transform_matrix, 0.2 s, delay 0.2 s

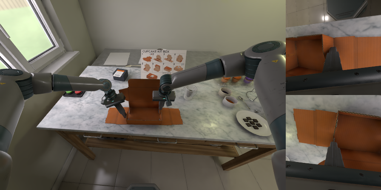R 612 -117 978, 18 -1 -98, 2 100 0, 0. L 565 128 942, -20 -40 -89, -8 92 -39, 0. Base. Camera 136 2 1571, 71 1 -70, 1 -100 0
right matrix: -0.983 0.019 0.184 0.612 0.018 1.000 -0.007 -0.117 -0.185 -0.004 -0.983 0.978; gripper: 0.000
left matrix: -0.976 -0.083 -0.204 0.565 0.005 0.917 -0.399 0.128 0.220 -0.390 -0.894 0.942; gripper: 0.000
base: 0.000 0.000 0.000

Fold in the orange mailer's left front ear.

right matrix: -0.985 0.019 0.172 0.612 0.018 1.000 -0.010 -0.119 -0.173 -0.007 -0.985 0.967
left matrix: -0.976 -0.084 -0.199 0.551 0.003 0.916 -0.400 0.082 0.216 -0.391 -0.895 0.939; gripper: 0.001
